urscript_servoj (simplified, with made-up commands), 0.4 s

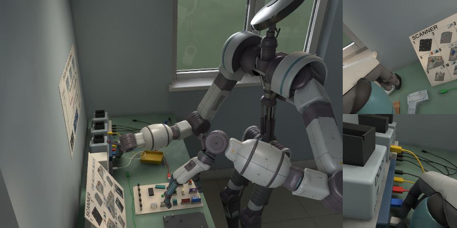R joints 24 13 -4 78 -29 -98 125, 645 -466 746, 31 -20 -93, -52 -85 1, 1, tips 23 43 134, 27 71 136, 9 56 78. L joints 42 57 -38 123 41 -81 48, 604 273 1053, 0 0 -100, -100 0 0, 119, tips 21 14 152, 30 -130 154, 6 -130 154. Torso joints 569. Base. Camera 1069 1058 1911, -40 -78 -49, -89 46 1
right: servoj([0.4208, 0.2217, -0.0735, 1.3531, -0.5099, -1.7069, 2.1833])
right: rq_move(253)
right: set_thumb([0.023, 0.043, 0.134])
right: set_index([0.027, 0.071, 0.136])
right: set_middle([0.009, 0.056, 0.078])
left: servoj([0.7319, 0.9956, -0.6612, 2.1459, 0.7085, -1.4128, 0.8421])
left: rq_move(0)
left: set_thumb([0.021, 0.014, 0.152])
left: set_index([0.030, -0.130, 0.154])
left: set_middle([0.006, -0.130, 0.154])
set_torso([0.569])
set_base([0.000, 0.000, 0.0000])

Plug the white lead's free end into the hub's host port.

right: servoj([0.4012, 0.2397, -0.1187, 1.3696, -0.5452, -1.7106, 2.1439])
right: rq_move(247)
right: set_thumb([0.023, 0.040, 0.134])
right: set_index([0.027, 0.073, 0.136])
left: set_thumb([0.021, 0.013, 0.152])
set_base([0.000, 0.000, 0.0002])
